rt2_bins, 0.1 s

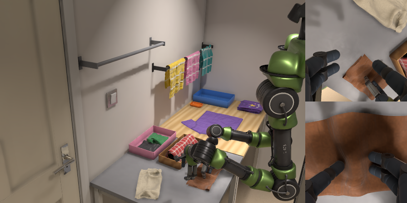R 375 0 18, 1 0 -100, 0 -100 0, 37, tips 0 -27 146, 12 27 147, -12 27 147. L 403 224 162, 27 -21 -94, 68 -66 34, 50, tips 0 34 145, 12 -33 147, -12 -33 147. Base. Camera -6 1262 951, 46 -81 -37, -87 -50 1

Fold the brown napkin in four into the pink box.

0 128 128 128 128 128 128 197 128 129 128 128 127 128 128 127 128 128 128 128 128 128 128 153 128 128 128 128 128 128 128 128 128 128 128 128
